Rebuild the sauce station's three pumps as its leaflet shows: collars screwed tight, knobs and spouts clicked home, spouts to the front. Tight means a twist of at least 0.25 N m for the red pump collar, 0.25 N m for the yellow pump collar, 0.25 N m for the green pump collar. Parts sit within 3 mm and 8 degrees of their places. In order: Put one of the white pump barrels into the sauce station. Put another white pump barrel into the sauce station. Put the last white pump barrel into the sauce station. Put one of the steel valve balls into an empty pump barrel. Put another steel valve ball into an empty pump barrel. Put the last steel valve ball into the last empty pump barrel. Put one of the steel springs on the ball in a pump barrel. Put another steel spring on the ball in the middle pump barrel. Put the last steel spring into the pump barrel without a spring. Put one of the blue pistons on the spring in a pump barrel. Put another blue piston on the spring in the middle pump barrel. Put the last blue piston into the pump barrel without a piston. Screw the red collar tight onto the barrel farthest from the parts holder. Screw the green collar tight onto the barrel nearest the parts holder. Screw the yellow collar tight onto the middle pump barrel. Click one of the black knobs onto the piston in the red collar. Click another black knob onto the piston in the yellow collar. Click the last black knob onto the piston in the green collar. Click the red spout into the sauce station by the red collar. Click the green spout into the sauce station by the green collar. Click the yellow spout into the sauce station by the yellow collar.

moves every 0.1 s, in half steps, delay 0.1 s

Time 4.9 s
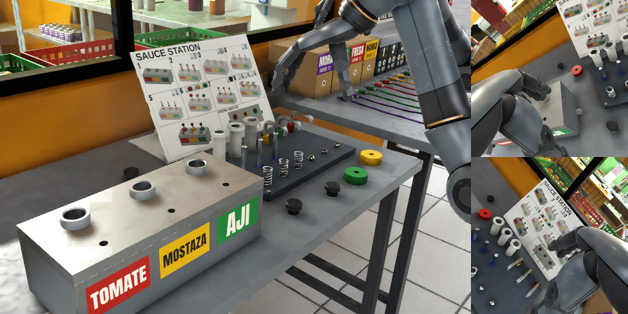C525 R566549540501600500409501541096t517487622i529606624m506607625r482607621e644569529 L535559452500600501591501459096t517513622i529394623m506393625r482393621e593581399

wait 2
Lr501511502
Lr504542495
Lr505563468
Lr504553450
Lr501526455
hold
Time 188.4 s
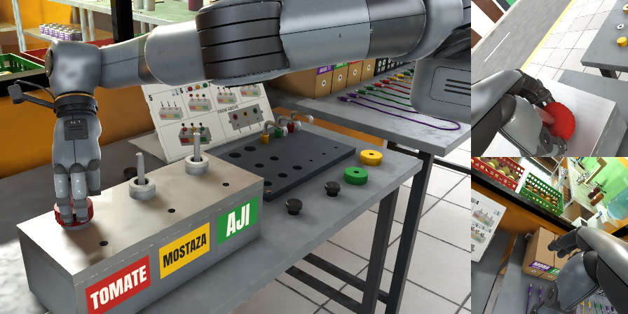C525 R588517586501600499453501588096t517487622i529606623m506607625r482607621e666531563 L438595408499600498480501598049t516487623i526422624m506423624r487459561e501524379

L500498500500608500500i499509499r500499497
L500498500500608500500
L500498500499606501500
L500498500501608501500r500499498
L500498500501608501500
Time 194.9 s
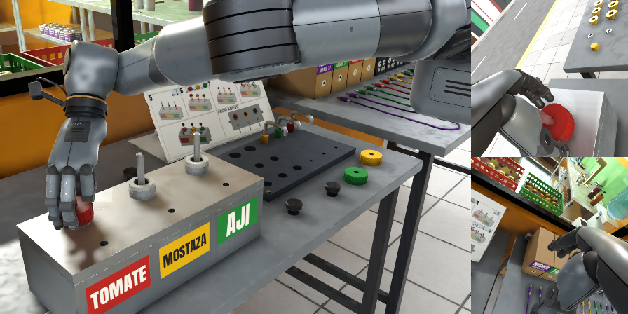C525 R588517586500600499453501588096t517487622i529606623m506607625r482607621e665531563 L437596408498600499488501599067t517495624i527412625m506412624r487460567e501524377

L501500501500448497500
L501500501500476500500
L501500501500494500500
hold
hold
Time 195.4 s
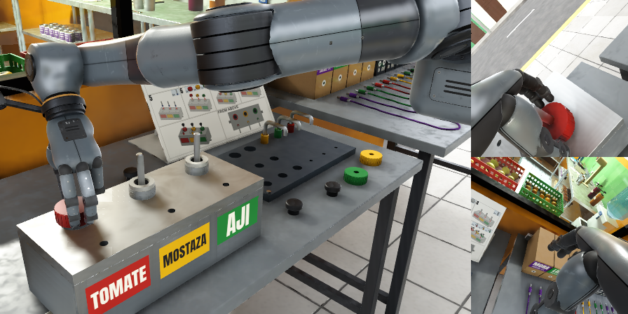C525 R588517586500600500453501588096t517487622i529606623m506607625r482607621e665531563 L437596408500600498448501585067t517495624i527412625m506412624r487460567e498528385

L500500500500500500500t500496500i500503500m500504500
Li500504500m500505500
Lt500496500m500505500
Lt500496500i500504500m500505500
Lt500496500i500504500m500505500
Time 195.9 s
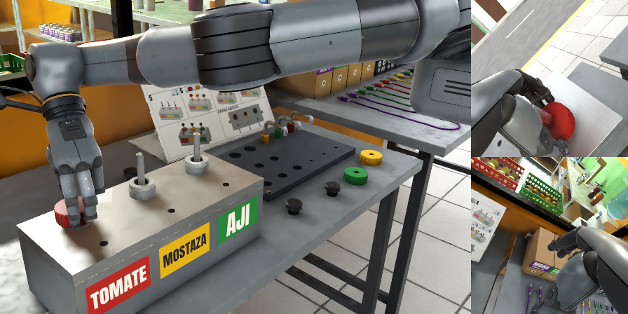C525 R588517586501600499453501588096t517487622i529606623m506607625r482607621e665531563 L437596409500600498448501585059t517491624i527416625m506417624r487460567e498528385

Lt500496500i500504500m500505500
Lt500496500i500505500m500505500
Lt500496500i500505500m500505500
Lt500497500i500501500m500501500
L500500500t501484498i500506499m500507498r500500498
Lt502472494i499512498m500512496r500500497
Lt503467492i499516497m500515495
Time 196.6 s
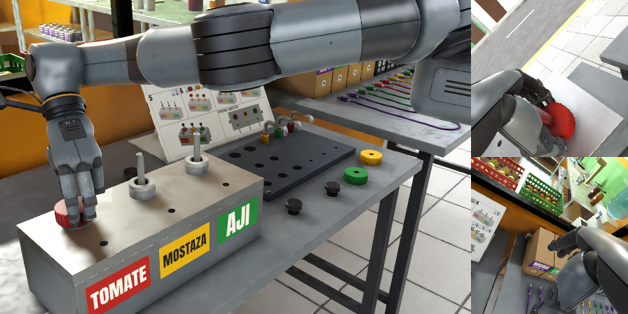C525 R588517586500600499453501588096t517487622i529606623m506607625r482607621e665531563 L438596408500600498448501585050t517488624i527420625m506422625r487460567e498528385

L501500499500508500500r500500497
L501500499500528500500t503467492i499518497m500518495r500500497
L500500497500554500500
L499500499500582500500r500500497e520466455
L500500500500600500500
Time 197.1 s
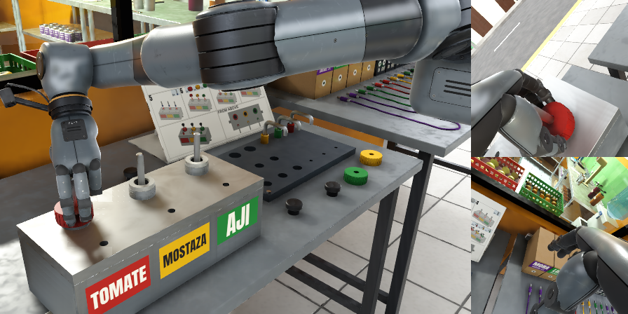C525 R588517586501600499453501588096t517487622i529606623m506607625r482607621e665531563 L437596409500600498467501595047t517486624i526421625m506423624r487459562e500526381

L500500500500606500500
L500500500500606500500r500499497
L500500500500606500500
L500498500501606501500
L501498499501606501500
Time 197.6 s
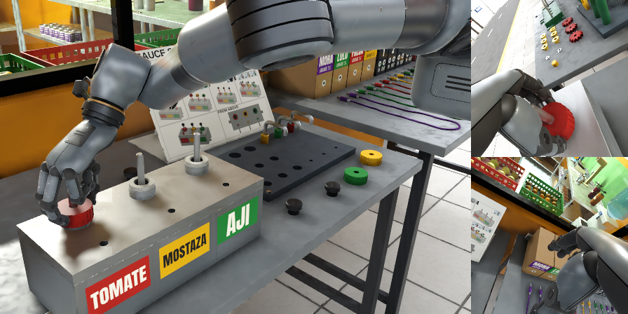C525 R588517586501600499452501588096t517487622i529606623m506607625r482607621e666530563 L438596408499600499560501580047t516486624i526421625m506423624r487459558e509515365

L500498500501606501500m500517495r500499499
L501500501500608500500
L503498500500600500500
L503498500501578501500
L503500500503560500500
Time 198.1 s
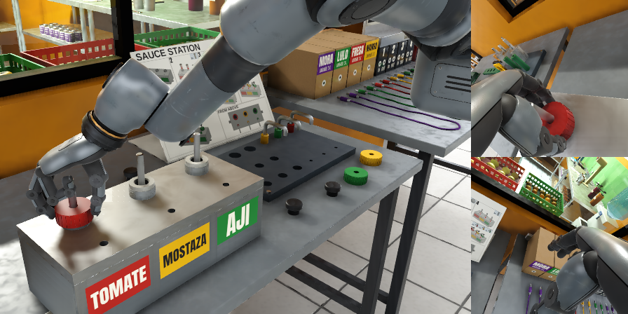C525 R587517586501600499453501588096t517487622i529606623m506607625r482607621e666530563 L438596408499600500600501494047t516485623i527421625m506422625r486458556e522501355

L503500500501554499500
L503500500501550499500
L501498499501544499500
L501500499501538499500
L503500497500536500500
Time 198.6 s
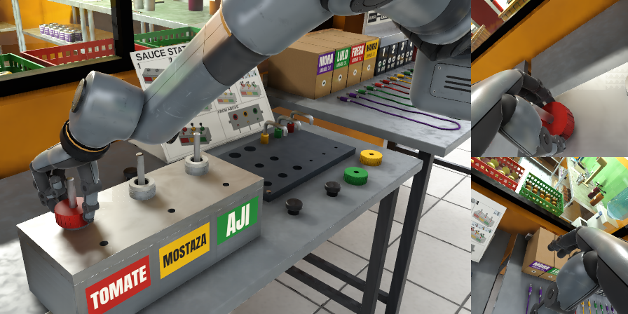C525 R587517586501600499453501588096t517487622i529606623m506607625r482607621e666530563 L438596408499600501584501446047t516485623i527421625m506422625r486458556e523499355

R501500499 L503500497499536499500
L503500497500536497500
L503500497500546497500
L504500499500558497500
L504500499501564499500
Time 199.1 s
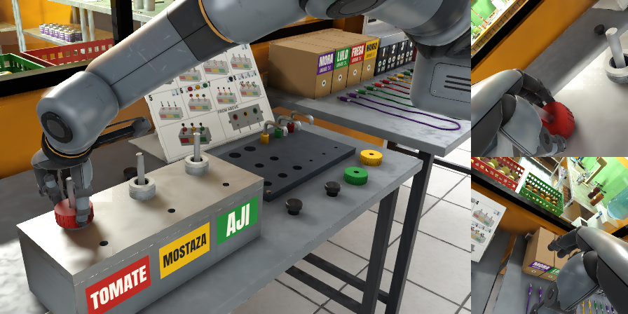C525 R588517586501600499453501588096t517487622i529606623m506607625r482607621e666530562 L437596408499600501563502422047t516485623i527420625m506422625r486458556e520502357

L504500499501572499500
R501498499 L504500499500590497500t505468492m500519495e452556540
L503500497500594497500
L503500497500582497500
L504500499500564497500
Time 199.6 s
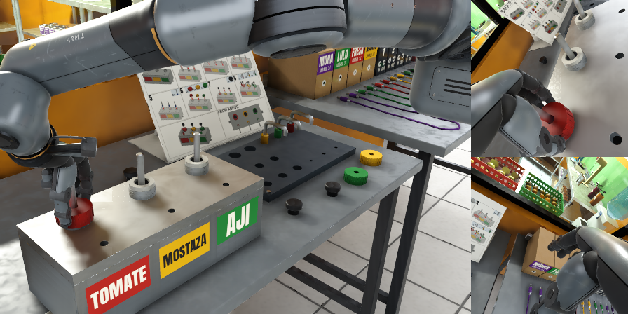C525 R587517586501600499453501588096t517487622i529606623m506607625r482607621e666531563 L437596408500600502489502401047t516485623i527421625m506422625r486458556e510514365

L506500497499548499500
L507500496499536499500
L507500496497528497500
L507500496499524496500t499467492m500517495e485506527
L507500493500520497500
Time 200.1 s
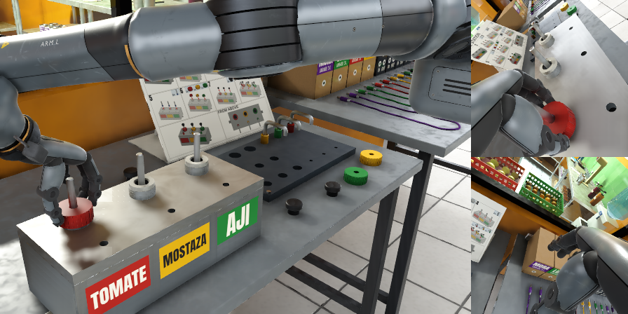C525 R587517586501600499453501588096t517487622i529606623m506607625r482607621e666530563 L437596409500600502451501413047t521485624i526421625m506424625r486458556e503521374

L507500493499514499500t496467491m500516495
hold
hold
Lt496481497i499510499m500509498
Lt500498500i500501500m500501500
Lt500501500i500499500m500499500
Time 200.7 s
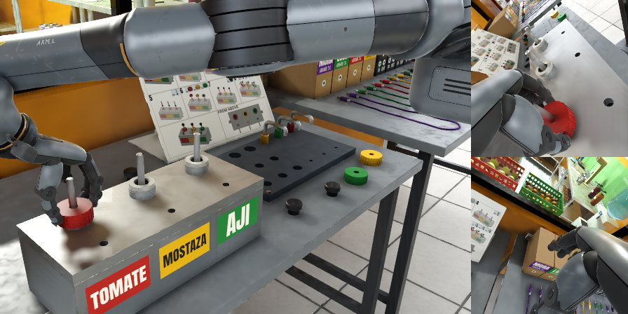C525 R587517586501600499453501588096t517487622i529606623m506607625r482607621e666530563 L436596409501600501443501418047t522485624i526421625m506424625r486458556e501522377

Lt500502500i500499500m500499500
R504498499 L506500497t500502500i500498500m500499500
Lt500502500i500497500
Lt498507500i501492500m500493499r500501503
L499500499500502500500t497507500m500490499r500501505
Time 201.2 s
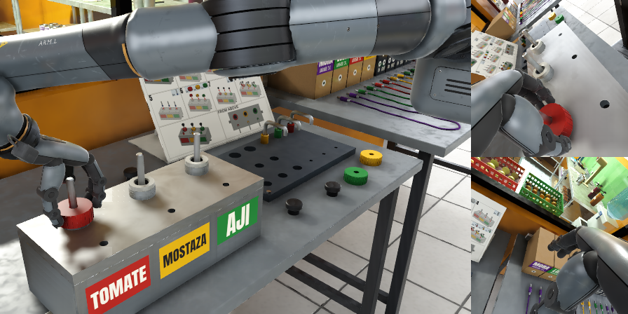C525 R588517586500600499452501588096t517487622i529606623m506607625r482607621e665531563 L438596408501600501441501419053t522488624i527418625m506419625r486458556e501522377

Lt496505500i500496500m500491499r500500506
Lt497502500m500497500r500501506
L501498501r500501505
Lt499500500m500502500r500501504
Lt499500500
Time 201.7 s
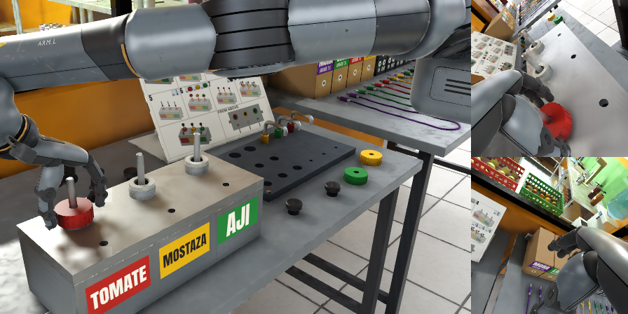C525 R588517586500600499452501588096t517487622i529606623m506607625r482607621e665531563 L438596408501600501440501420067t518495624i527412625m506411625r487459564e501522377

hold
hold
L500480500t500502500i500498500m500498500
L500458500
L500436500
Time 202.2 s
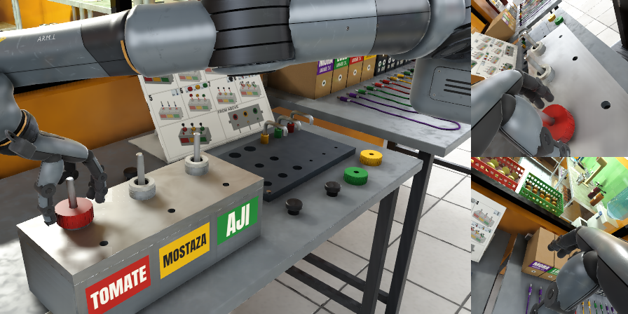C525 R588517586501600499453501588096t517487622i529606623m506607625r482607621e666531563 L437593408501600501440501420068t517496624i527411625m506411624r487459567e501521377

L501424501
L504408504
L511400511500498500500
L528406528500496500500
L547422546
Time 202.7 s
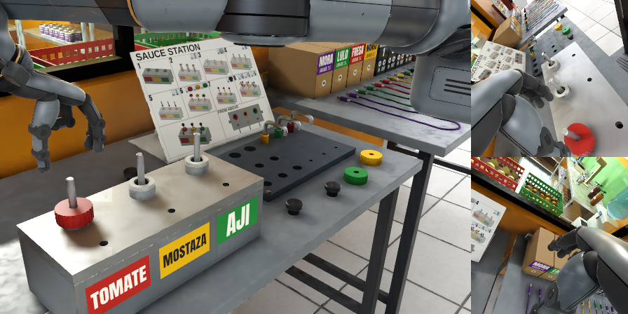C525 R588517586501600499453501588096t517487622i529606623m506607625r482607621e666531563 L439570410501600501441501419070t517497624i528410625m506410624r487459567e505512372

L561448563501498499500
L570474575501496499500
L574498579500496497500
L574510579500496500500e515480487
L573520577500496500500e516482490
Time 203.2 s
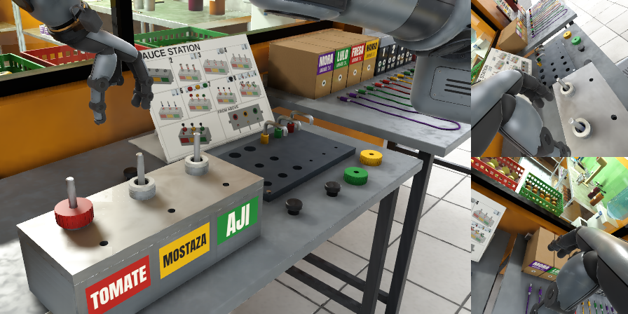C525 R588517586501600499453501588096t517487622i529606623m506607625r482607621e666531563 L457562428501600500444501417070t517497624i528410625m506410624r487459567e512504364

L573526577
L573530577501498499500
L571532576501496499500
L570534575503496500500
L571534576501496501500
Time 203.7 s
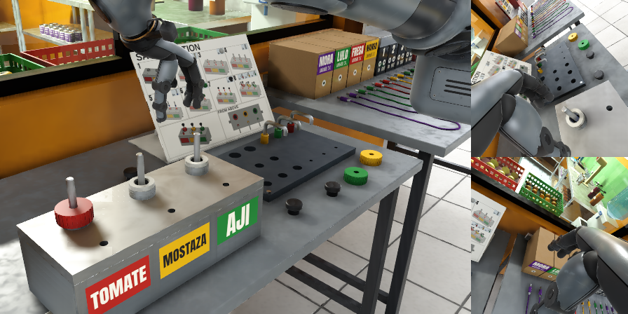C525 R588517586501600499453501588096t517487622i529606623m506607625r482607621e665531563 L477569449501600500447500415070t517497624i528410625m506410624r487459567e514502363

L571534576
L571534576500496500500
L571534576
L572534575503496500500
L572534572e470522538
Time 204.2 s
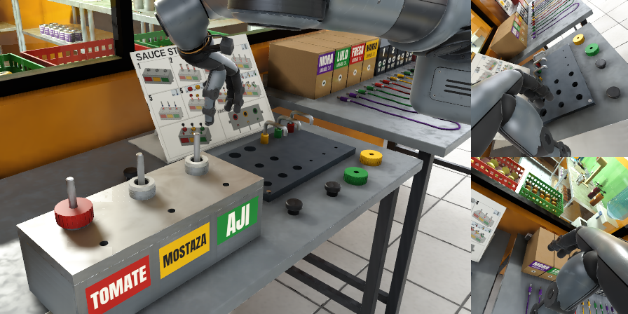C525 R588517586501600500453501588096t517487622i529606623m506607625r482607621e665531563 L496578470501600499449500414070t517497624i528410625m506410624r487459567e508507368

L574536570501496501500
L575534569501496501500
L580534567501496501500
L581536563501496501500
L584536560
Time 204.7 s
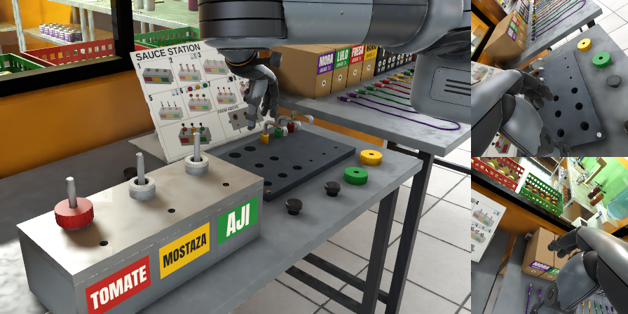C525 R588517586501600500453501588096t517487622i529606623m506607625r482607621e665531563 L517588488501600500452500412070t517497624i528410625m506410624r487459567e500515381

L585536556501496501500
L588536550
L592538543501496501500
L595538538501496501500e500570562
L596538531500496500500e507572561
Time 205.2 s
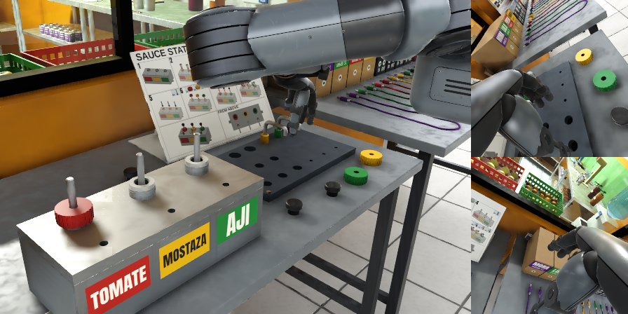C525 R588517586501600500453501588096t517487622i529606623m506607625r482607621e665531563 L542597502500600500455500411070t517497624i528410625m506410624r487459567e495531398

L598536524500496500500e516576558
L600536518501496501500e526580554
L600538515501496501500e534580554
L592548512
L579556511500496500500
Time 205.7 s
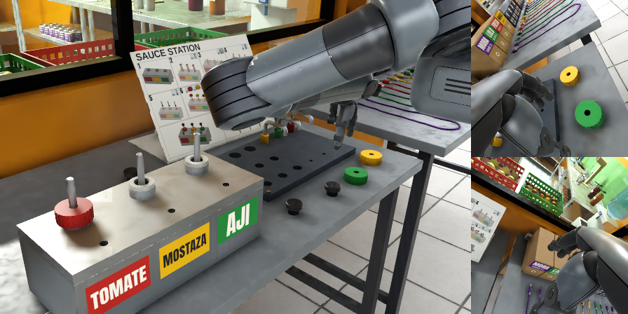C525 R588517586501600500453501588096t517487622i529606623m506607625r482607621e666530563 L569607508500600499458500409070t517497624i528410625m506410624r487459567e500551414

L552552507
L528540503
R499500499 L511522500
hold
L500502500
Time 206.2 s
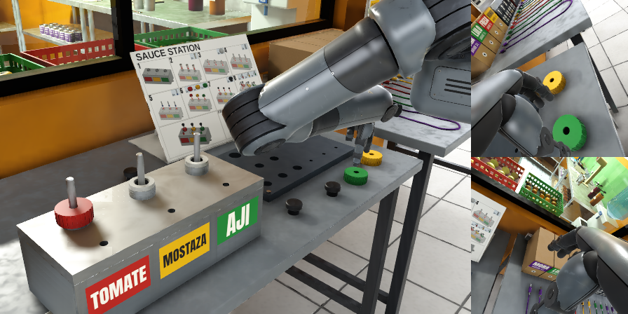C525 R588517586501600500453501588096t517487622i529606623m506607625r482607621e666531563 L579617509500600499459499409070t517497624i528410625m506410624r487459567e508563420

hold
L500502500
L500514497
L499528496
L499542496503498500500
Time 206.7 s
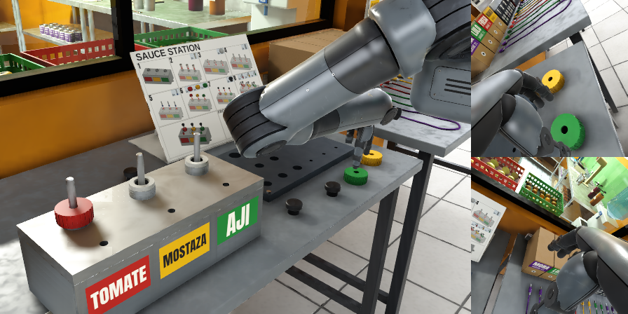C525 R588517586500600499453501588096t517487622i529606623m506607625r482607621e666531563 L579620509500600499459499409070t517497624i528410625m506410624r487459567e509564420

L497546497
L497540497
L500530497
L501516499
hold
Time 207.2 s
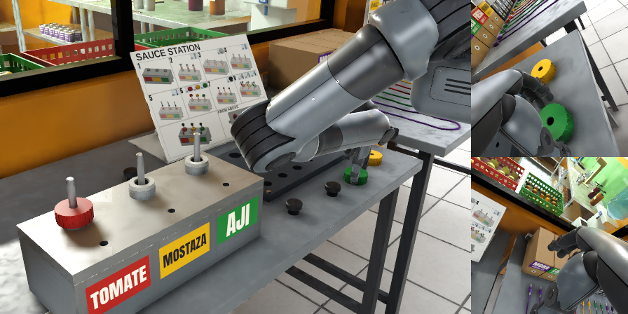C525 R588517586500600499453501588096t517487622i529606623m506607625r482607621e666531563 L579630508500600500460500408070t517497624i528410625m506410624r487459567e512569417

hold
hold
hold
L499500501
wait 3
Lt500496500i500504500m500505500
hold
Lm500505500
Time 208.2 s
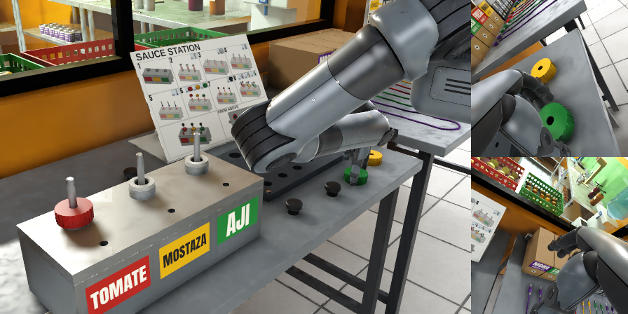C525 R588517586500600499453501588096t517487622i529606623m506607625r482607621e666531563 L578630508500600501460501408069t517496624i527411625m506411624r487459567e512569417

Lt500496500i500504500m500505500
Li500504500m500505500
Lt499497500i500504500m500505500
Lt499496500i500504500m500505500
Li500504500m500505500
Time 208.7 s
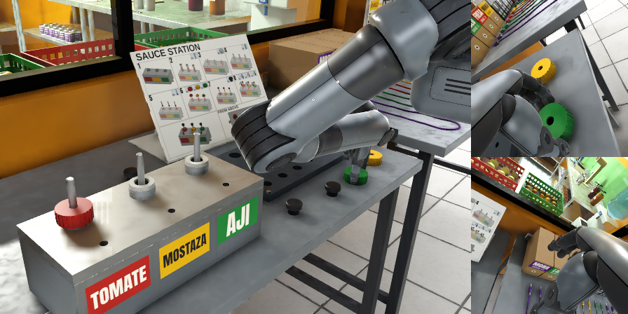C525 R588517586500600499453501588096t517487622i529606623m506607625r482607621e666531563 L578630508500600501460501408056t517491624i527417625m506419624r487459567e512569417

Lt500496500i500505500m500505500
Lt500501500i500505500m500499500
Li499506500m500499500
Lt500497500i500501500m500502500
Lt501489499i500503499m500506499r500500498
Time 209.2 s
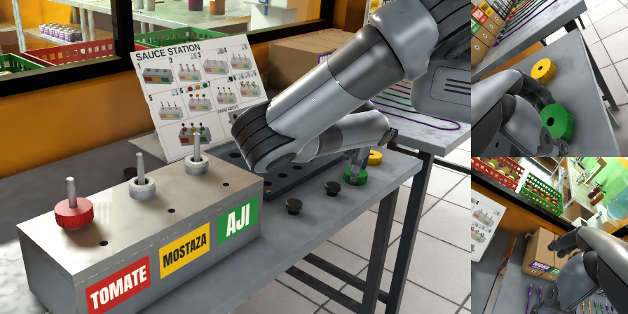C525 R588517586500600499453501588096t517487622i529606623m506607625r482607621e666531563 L578630508500600501460501408053t516491624i526423625m506421625r487459567e512569417

Lt501483498i500505499m500508498r500500497
L500490500t501483498i499507499m500508498
L499470501500498500500t501483498i499509499m500509498r500500497
L490446501500494500500m500510498r500500497e482478502
L479422499500486500500e475470497
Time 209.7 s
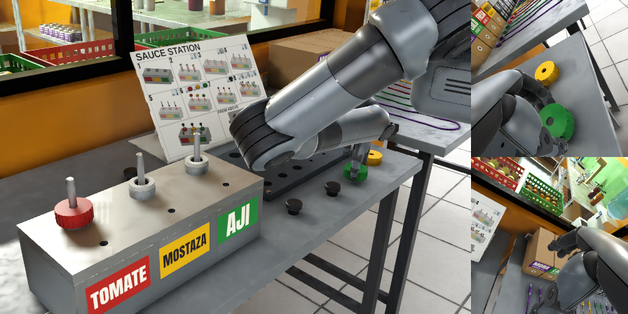C525 R588517586500600499453501588096t517487622i529606623m506607625r482607621e666531563 L578625509500600501461501408049t516488624i526423625m506423625r487459563e511568417

L465410496500482500500r500500497
L449410495500480500500
L438416495499480499500
L432420495497480500500m500509498r500499497
L426424495499480501500
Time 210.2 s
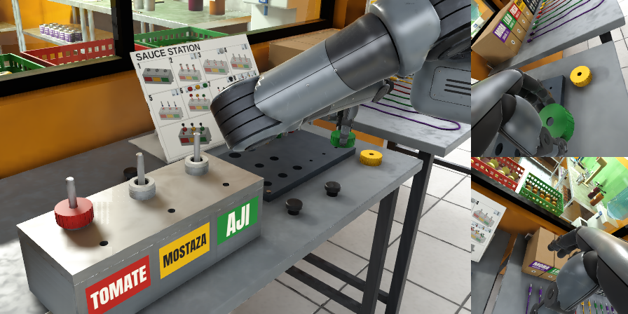C525 R588517586500600499453501588096t517487622i529606623m506607625r482607621e666531563 L565602508501600501478501403049t516488624i526423625m506423625r487459559e504558413

L424426495500480500500
L421428492500480500500
L421430492499480501500r500499499e477438466
L419432488499480501500
L416436485500480500500
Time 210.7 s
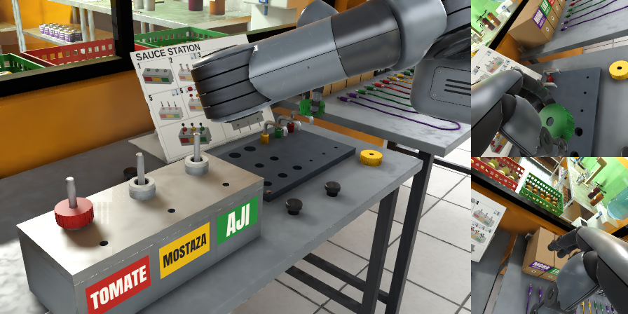C525 R588517586500600499453501588096t517487622i529606623m506607625r482607621e666531563 L544583506500600500497500400049t516488624i526423625m506423625r486458557e498544404

L415440478500480500500
L415446469500480500500e504458439
L415454461500480500500e515488439
L413464451499480501500e522506435
L416476442499480501500e531522432
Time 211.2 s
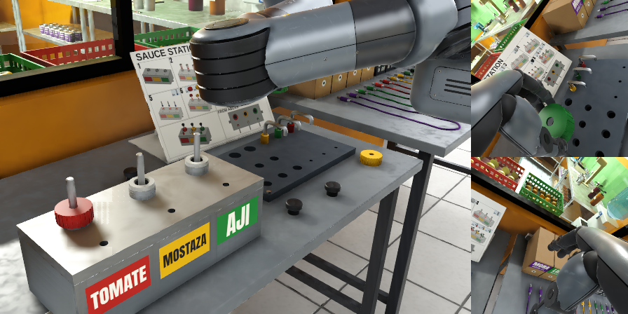C525 R588517586500600499453501588096t517487622i529606623m506607625r482607621e666531563 L523569499501600501514501401049t516488624i526423625m506423625r486457556e498533388

L419488434499480501500e538528431
L425500425497478500500e546540430
L430510420497478500500e553546435
L433518417499480501500e558526430
L436522417499480501500e556498429
